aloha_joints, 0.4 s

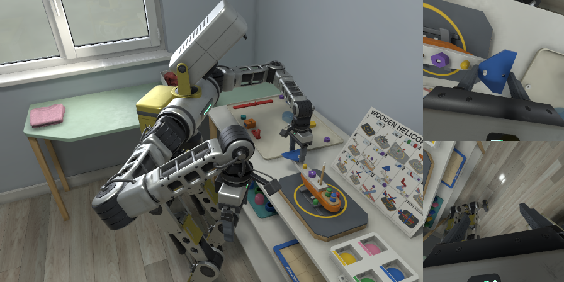R joints 131 82 -102 109 106 -115 31, 330 -399 340, 0 0 -100, 0 -100 0, 110. L joints 83 49 -92 109 83 -85 -80, 415 192 118, 0 1 -100, -62 78 0, 63. Torso joints 390. Base. Camera 476 -904 917, -30 77 -57, 94 34 -4
[1.452, 0.847, -1.613, 1.910, 1.448, -1.478, -1.396, 0.57, 2.294, 1.430, -1.779, 1.911, 1.851, -2.012, 0.534, 1.00, 0.390, 0.000, 0.000, 0.000]

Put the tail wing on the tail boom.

[1.451, 0.858, -1.612, 1.917, 1.446, -1.476, -1.400, 0.48, 2.294, 1.430, -1.779, 1.911, 1.851, -2.012, 0.534, 1.00, 0.390, 0.000, 0.000, 0.000]
